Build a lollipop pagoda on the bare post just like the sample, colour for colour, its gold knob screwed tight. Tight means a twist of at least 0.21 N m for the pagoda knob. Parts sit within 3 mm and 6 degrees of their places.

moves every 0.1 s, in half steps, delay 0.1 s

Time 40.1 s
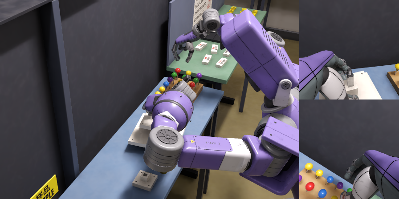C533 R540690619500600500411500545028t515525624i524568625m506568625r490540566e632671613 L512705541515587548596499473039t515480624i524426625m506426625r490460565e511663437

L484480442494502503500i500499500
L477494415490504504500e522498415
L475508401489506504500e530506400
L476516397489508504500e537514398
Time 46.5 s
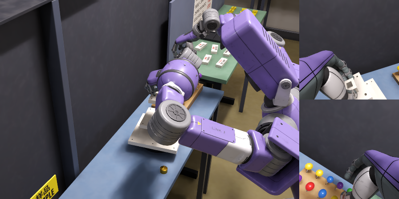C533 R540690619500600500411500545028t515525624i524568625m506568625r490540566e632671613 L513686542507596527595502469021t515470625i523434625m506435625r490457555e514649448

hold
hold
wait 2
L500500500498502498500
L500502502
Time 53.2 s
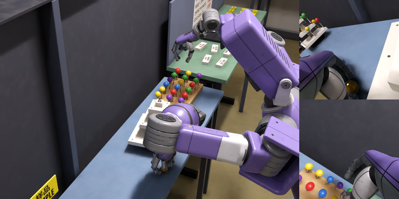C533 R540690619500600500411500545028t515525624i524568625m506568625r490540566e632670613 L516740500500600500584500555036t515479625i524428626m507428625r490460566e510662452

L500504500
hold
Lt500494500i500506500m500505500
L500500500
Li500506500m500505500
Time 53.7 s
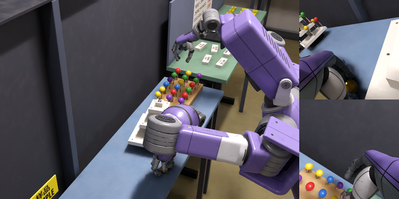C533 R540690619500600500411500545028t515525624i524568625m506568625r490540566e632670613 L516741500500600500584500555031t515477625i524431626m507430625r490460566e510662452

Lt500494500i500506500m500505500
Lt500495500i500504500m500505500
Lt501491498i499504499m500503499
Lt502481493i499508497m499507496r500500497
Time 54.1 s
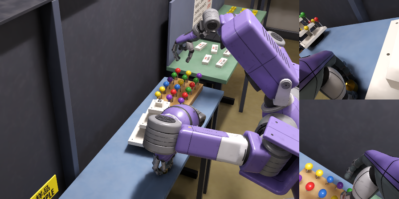C533 R540690619500600500411500545028t515525624i524568625m506568625r490540566e632670613 L516741500500600500584500555022t515472625i524436626m507435626r490460566e510662452

Lt502477491i498510496m499509495
L500488500t502482494i499509497r500500497
L500464500t502479492i498511496m500511495r500500497e507470495
L500434502t502475491i498513496m500513495e509456484
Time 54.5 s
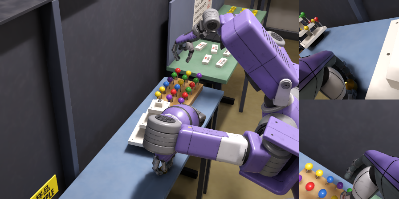C533 R540690619500600500411500545028t515525624i524568625m506568625r490540566e632671613 L516739500500600500584500555019t515469624i524436625m506435625r490460562e511660452

L501410504t502475490r500500497e515446481
L499398508t502474490i498514495m500514495r500499497
L498390513
L498394523t502475491m499513495r500499498
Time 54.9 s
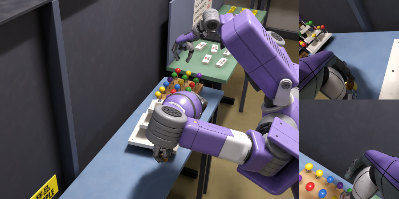C533 R540690619500600500411500545028t515525624i524568625m506568625r490540566e632670613 L516720501500600500584500555018t515469624i524437625m507435625r490459559e514649448

L498398535t502476491i498512496r500499498
L495412554t502478492i498511496m499512495e522456537
L492428574t502480493i498510497m500511496r500499499e522462559
L493446590t501481494r500499499e521474578
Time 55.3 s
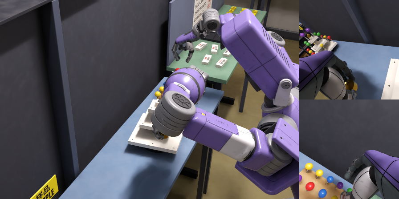C533 R540690619500600500411500545028t515525624i524568625m506568625r490540566e632670613 L516700510500600500583500555018t515469624i525437625m506435625r490458557e519640455

L492460599i498509497m500510496e523486585
L491464599t501482494e527490587
L490458597i498508497
L492460587t502482494m500509496
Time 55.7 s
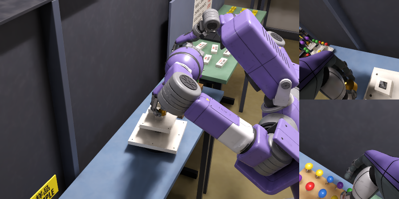C533 R540690619500600500411500545028t515525624i524568625m506568625r490540566e632670613 L514691530501600500583500555018t515470624i524437625m506435625r490457556e524637473

L495478566t502481494i498509497m500510496
L495494541t502480493i498510497m500511496
L497500517t502478492m499512495
Li498511496
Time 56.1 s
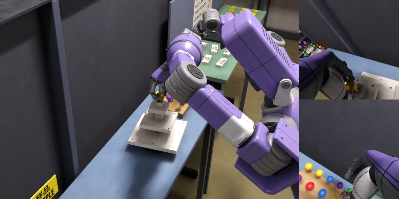C533 R540690619500600500411500545028t515525624i524568625m506568625r490540566e632670613 L513687542500600500583500555018t515470624i524437625m506435625r490457556e528638482

hold
hold
L498502502
L499504504t502477492
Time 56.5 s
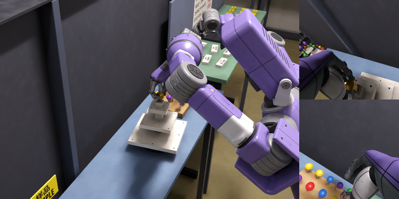C533 R540690619500600500411500545028t515525624i524568625m506568625r490540566e632670613 L513687542500600500584500555018t515469624i524437625m505435625r490457556e528638481

L501508504
L500510502
L500512500
L500512500
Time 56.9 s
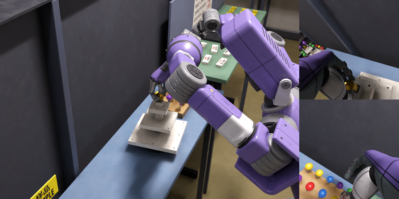C533 R540690619500600500411500545028t515525624i524568625m506568625r490540566e632670613 L513689543500600500584500555018t515469624i524437625m505435625r490457556e527639482

L500510500
L500508500
Lt501478492i498511497
hold
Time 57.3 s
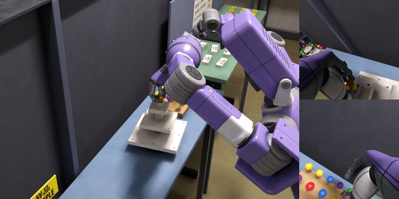C533 R540690619500600500411500545028t515525624i524568625m506568625r490540566e632670613 L513690543500600500584500555018t515469624i524437625m505435625r490457556e527639482

L500500500
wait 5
L500498500500516500500t500482494i499509497m501509496
L500498498500536500500t500486496i499507498m501508498
L500498498500566500500t500488497i499506498m501507498
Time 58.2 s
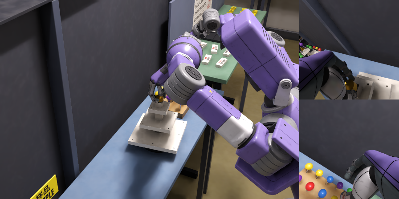C533 R540690619500600500411500545028t515525624i524568625m506568625r490540566e632670613 L513690543500600500590500545019t514470624i524437625m506435625r490457556e526639479

L500498498500590498500t499489497i499505498m500506498e471498426
L500498500502602498500t499490497i499504499m500505498
L500498500502604500500t499492498m500504499
L500498498502604500500i499503499e466532408
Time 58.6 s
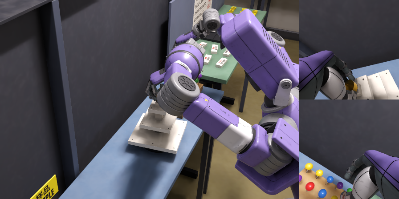C533 R540690619500600500411500545028t515525624i524568625m506568625r490540566e632670613 L513690543500600500598500478020t514471624i524437625m506435625r490457556e519641463

L500498498500606500500m500504498
L500498498500604500500m500504498e475544425
L498498500502604500500t499492498
L498498500502606498500t500490497m500505498
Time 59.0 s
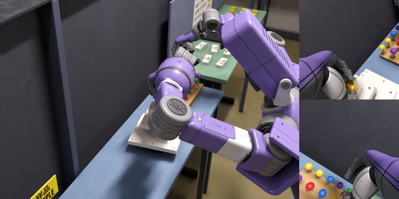C533 R540690619500600500411500545028t515525624i524568625m506568625r490540566e632670613 L513690542500600499556499417020t514471624i523437625m507435625r490457556e514650448

L498498500502604498500t500489497i500504499
L496498501502604498500t500488497i499505499m500506498e486552498
L496498501502602500500t500490497i499504499m500504498
L498498502502584500500t499497500i500501500m500501500
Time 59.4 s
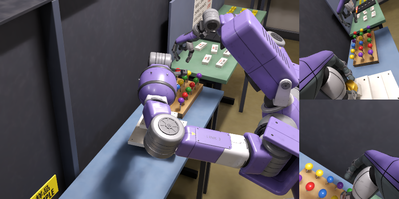C533 R540690619500600500411500545028t515525624i524568625m506568625r490540566e632671613 L513690542499600500486500401020t516471624i523437625m507435625r490457556e510661447

L498498502502564498500t499501500i500499500m500499500
L498500502500522498500t498501500i500498500m500498500
L498500502498478498500t499501500i500498500m500497500
L500500500498436498500t499501499i500497500m500497500e506468466
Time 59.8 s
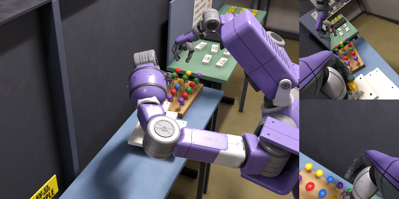C533 R540690619500600500411500545028t515525624i524568625m506568625r490540566e632671613 L513690542500600500467500405024t516474625i523435625m507434625r490457556e510664451

L502500500500410500500t499502499
L502500500500398500500
L502500502502396500500i500499500r500501503
L500500502502396500500i500498500r500501505e519440519
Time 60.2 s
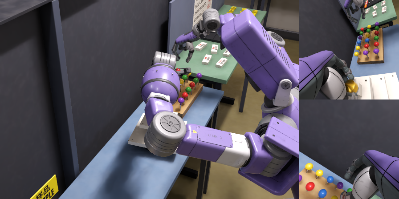C533 R540690619500600500411500545028t515525624i524568625m506568625r490540566e632671613 L513690542500600500534500406028t515476624i523433625m507432625r490457556e513654446

L500500500500396500500m499499500r500501505
L500498500500394500500r500501506
L500500502500396500500r500501505e519470578
L500500502500394500500r500501504
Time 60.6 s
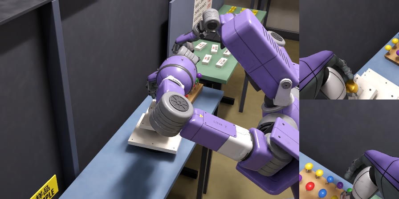C533 R540690619500600500411500545028t515525624i524568625m506568625r490540566e632670613 L513690542500600501589500455030t515476624i523431625m506431625r490459564e517644457

L500500502498396498500t500498500i500502500m500502500
L502500500498394498500t500496500i500504500m500504500
L502502500498398500500r500500501
L502502500498414500500t500497500i500504500m500504500e531496574
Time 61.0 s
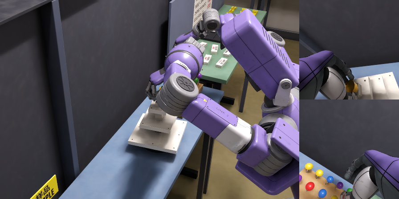C533 R540690619500600500411500545028t515525624i524568625m506568625r490540566e632670613 L513690542500600501596500526024t515474624i523434625m506434625r490460566e522642475

L502500500498436500500i500501500m501500500e531488553
L502500500498480498500t502487496i499505498m500505498r500500498e521480517
L502500500498522498500t503475491i498511496m499511495r500500497
L500500500500562500500t503471488i498514495m499515494
